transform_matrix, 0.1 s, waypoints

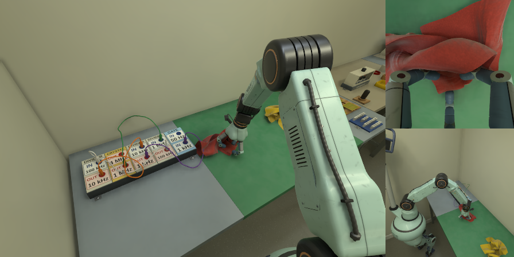R 347 -401 6, 12 7 -99, -86 -49 -14, 42, tips 0 -29 133, 25 14 133, -25 14 133. Base. Camera 136 206 671, 43 -62 -66, -81 -58 1
matrix: 0.499 -0.858 0.120 0.347 -0.867 -0.494 0.070 -0.401 -0.001 -0.139 -0.990 0.006; gripper: 0.042; thumb: 0.000 -0.029 0.133; index: 0.025 0.014 0.133; middle: -0.025 0.014 0.133
base: 0.000 0.000 0.000

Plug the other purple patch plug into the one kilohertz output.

matrix: 0.499 -0.858 0.120 0.347 -0.867 -0.494 0.071 -0.401 -0.002 -0.139 -0.990 0.004; gripper: 0.035; thumb: 0.000 -0.028 0.133; index: 0.021 0.012 0.132; middle: -0.021 0.012 0.132
base: -0.001 0.000 0.000
